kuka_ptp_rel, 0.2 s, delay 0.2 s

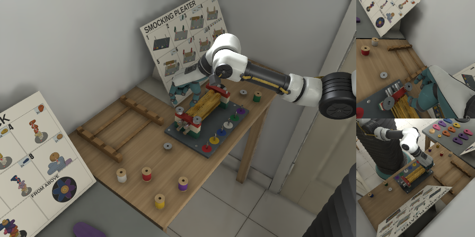R joints 27 13 78 12 -68 0, 586 -332 118, 0 0 -100, 100 -4 0, 23, tips 15 21 124, 16 73 126, 6 44 74, -10 40 66, -21 39 60. Torso joints 408. Base. Camera 536 402 789, 6 -70 -71, -99 -12 3

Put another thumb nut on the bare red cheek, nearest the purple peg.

PTP_REL {A1 -5.66, A2 4.27, A3 4.99, A4 -1.89, A5 -0.90, A6 11.00}
GRIP(22.9)
